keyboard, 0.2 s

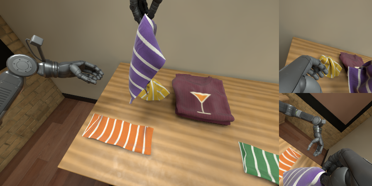R 16 102 344, 0 100 0, -97 0 23, 0, tips 16 43 124, 21 58 124, 4 53 126, -12 51 122, -28 53 109. L -180 315 360, 84 48 -25, -18 -18 -97, 46, tips 14 -17 125, 21 -77 125, 4 -77 125, -12 -78 122, -28 -80 109. Base. Head 0 46. Camera 1373, -1 76 66, 100 1 0

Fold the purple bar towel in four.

R> d6 r1 e6 L> a3 f12 s13 i2 q6 l3
